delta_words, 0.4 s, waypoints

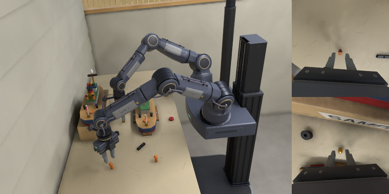R -211 878 1268, 0 100 0, -31 0 95, 32. L -241 846 894, 0 100 0, 66 0 75, 32. Base. Camera 914, -4 51 86, 100 8 0

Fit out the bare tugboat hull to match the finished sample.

R down 20 tipaway 0 L right 0 B500500500
